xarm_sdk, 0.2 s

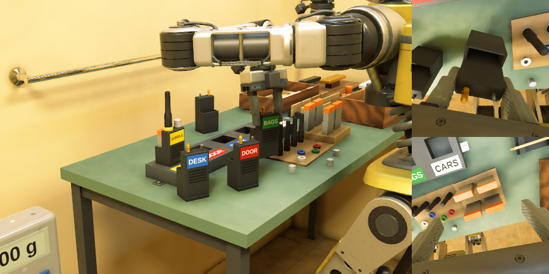R 337 -222 1038, 0 0 -100, 0 -100 0, 110. L 280 108 929, -20 7 -98, -30 -95 -1, 57. Base. Camera -425 1123 1276, 63 -71 -31, -75 -67 0
right.set_servo_cartesian([336.6, -222.2, 1037.5, 180.0, 0.0, 0.0])
right.set_gripper_position(850)
left.set_servo_cartesian([279.7, 108.1, 928.7, -179.6, 12.2, -17.3])
left.set_gripper_position(444)
base.move(0.0, 0.0, 0.0)

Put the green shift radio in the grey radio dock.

right.set_servo_cartesian([337.0, -222.2, 1037.4, 180.0, 0.0, 0.0])
left.set_servo_cartesian([321.0, 72.4, 942.7, -180.0, 11.8, -11.9])
left.set_gripper_position(366)
